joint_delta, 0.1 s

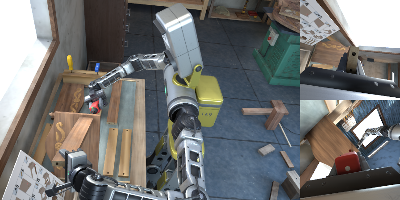R joints 47 43 -74 70 -9 77 -90, 428 -104 192, -16 97 15, -87 -22 44, 42. L joints 101 90 -85 92 -36 62 -163, 465 374 445, 56 -74 -38, 0 -46 89, 18. Torso joints 465. Base. Camera 282 883 1166, -9 -74 -67, -99 2 11

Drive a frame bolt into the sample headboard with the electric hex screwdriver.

R502501500517501484505490 L500501500510494493503482 B500500500
